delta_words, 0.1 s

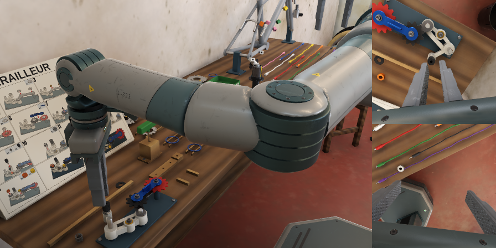R 606 314 1490, 0 100 0, 93 0 37, 128. L -173 455 564, 0 100 0, 2 0 -100, 22. Base. Camera 1323, 0 46 89, 100 0 0

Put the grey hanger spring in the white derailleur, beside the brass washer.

L left 15 up 4 near 10 ccw 31 B500500500
